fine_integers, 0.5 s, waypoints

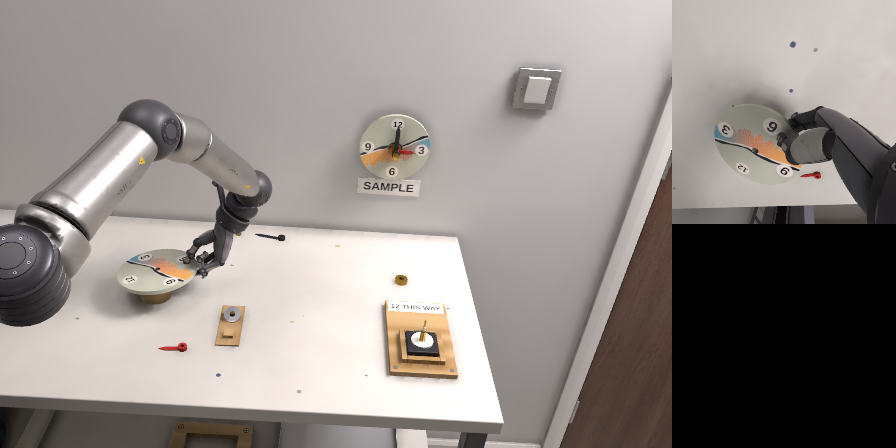R 430 -353 80, -10 95 -31, 3 -31 -95, 0, tips 17 50 95, 21 64 106, 5 62 106, -8 34 55. Base. Camera -615 -349 830, 81 -24 -54, -24 -97 6
42969,-35283,7955,-18846,-955,686,46,1704,5015,9494,2058,6392,10628,521,6249,10649,-820,3395,5516,0,0,0

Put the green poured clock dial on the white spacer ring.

40411,-38717,11059,-18421,-4718,3416,0,1904,6215,8594,1960,5459,10522,515,5551,10451,-822,3397,5486,-15,3,1
